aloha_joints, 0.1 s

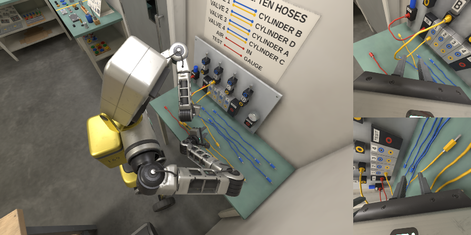R joints 72 22 -126 119 -16 -72 -12, 397 8 86, 78 42 -47, -9 -66 -75, 31. L joints 106 7 -124 121 75 -105 -13, 374 149 196, 46 64 -61, 81 -58 0, 31. Torso joints 466. Base. Camera 110 -379 986, 16 51 -84, 93 -37 -5
[1.852, 0.126, -2.166, 2.116, 1.309, -1.839, -0.230, 0.28, 1.258, 0.391, -2.205, 2.074, -0.282, -1.264, -0.206, 0.28, 0.466, 0.000, 0.000, 0.000]

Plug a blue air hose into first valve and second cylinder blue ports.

[1.813, 0.012, -2.230, 2.040, 1.450, -1.782, -0.049, 0.28, 1.296, 0.452, -2.217, 2.116, -0.183, -1.360, -0.257, 0.28, 0.466, 0.000, 0.000, 0.000]
